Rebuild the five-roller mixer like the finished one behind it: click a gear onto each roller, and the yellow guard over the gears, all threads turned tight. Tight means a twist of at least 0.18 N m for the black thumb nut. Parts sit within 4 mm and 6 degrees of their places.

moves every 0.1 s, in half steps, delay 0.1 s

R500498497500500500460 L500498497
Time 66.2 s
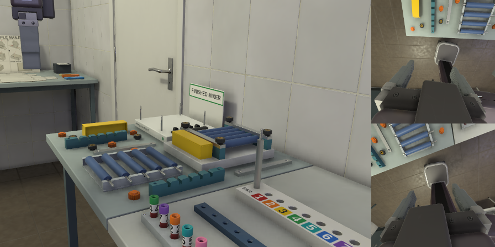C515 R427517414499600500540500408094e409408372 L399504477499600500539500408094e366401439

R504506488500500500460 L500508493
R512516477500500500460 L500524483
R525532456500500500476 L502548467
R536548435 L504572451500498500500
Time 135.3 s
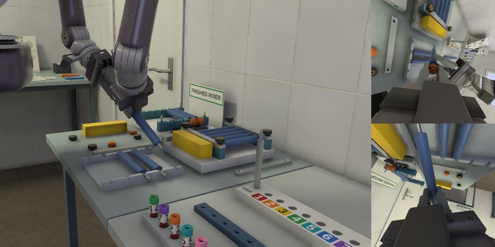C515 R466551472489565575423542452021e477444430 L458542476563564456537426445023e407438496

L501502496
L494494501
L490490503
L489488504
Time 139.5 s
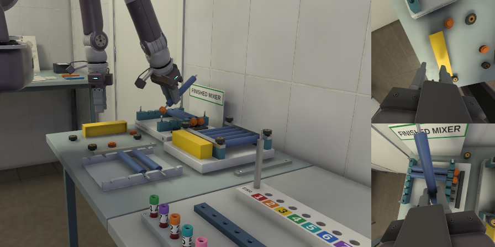C515 R491555533526581552583509445021e453456463 L428565535501600500502500400035e414441522

R503498502488480479500
R503500502490482480500
R505500504490484480500
R505498504489484482500
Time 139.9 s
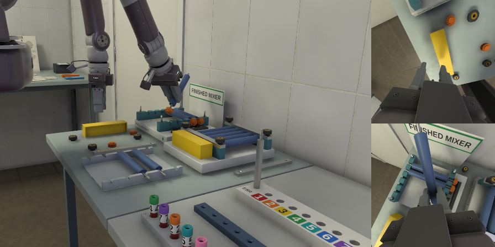C515 R492555534531582549590492456021e451458464 L428565535500600500502500400035e414441522

R503498502487480480500
R503502502475464467500
R505504504462448450500
R508502503454442444500
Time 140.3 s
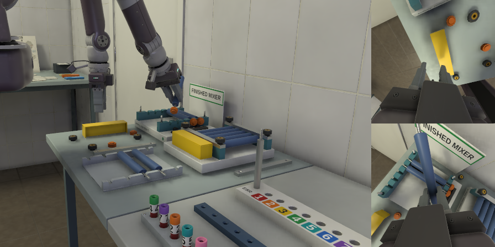C515 R493556536539581543592465483021e448461467 L428565535500600500502500400035e414441522

R506502502450442446500
R504518498458454456500
R502536497470466470500
R502542497483480483500
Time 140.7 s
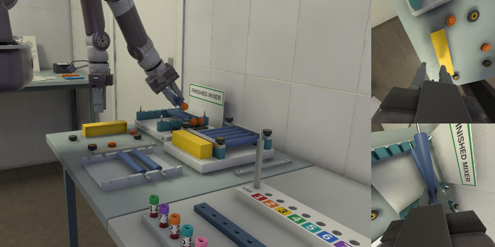C515 R495560536552578534571438533021e445468470 L428565535500600500502500400035e414441522

R500540497
R497524498
hold
R498498496500500500500
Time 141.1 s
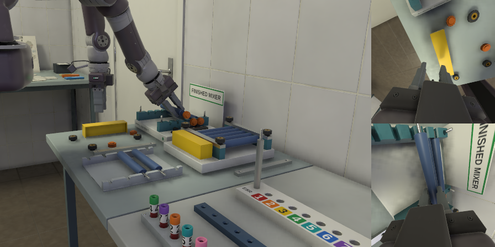C515 R495567537554577534566436540021e445473471 L428565535500600500502500400035e414441522

hold
hold
hold
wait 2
R499496494 L501496496
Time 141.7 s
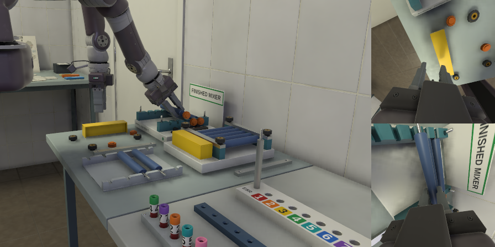C515 R495567537554577533566437541021e445474471 L428565535500600500502500400035e414441522

hold
hold
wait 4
R501498496
R501502496
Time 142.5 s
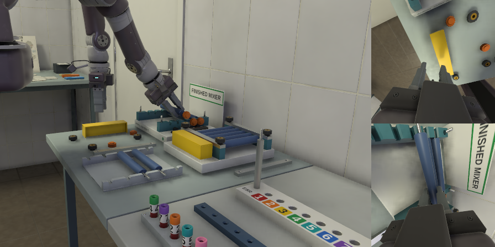C515 R495567536554577533566437541021e445473471 L428565535500600500502500400035e414441522

R499506494
R498508496
R498508496
R498508496
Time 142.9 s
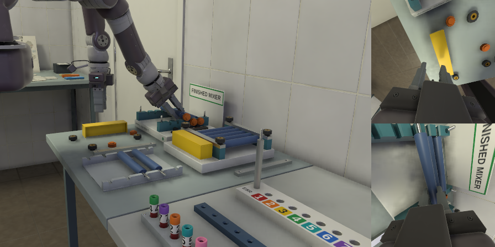C515 R495569536554577533566437541021e445475471 L428565535500600500502500400035e414441522

R500508497
R500508497
R500508497
R498510496
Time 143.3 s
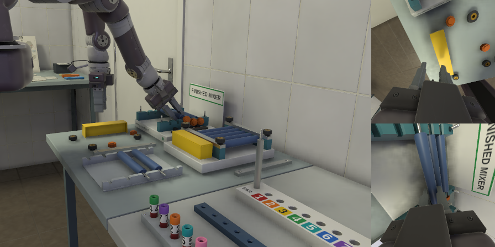C515 R495571536554577533566437541021e445477471 L428565535500600500502500400035e414441522

R498510496
R500508497
hold
hold
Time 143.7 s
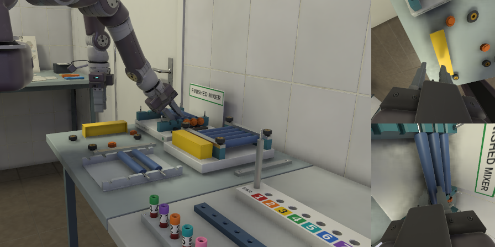C515 R495573536554577534566436540021e445479471 L428565535500600500502500400035e414441522

hold
R498498496500500500510
R498498496500500500509
R496496495
hold
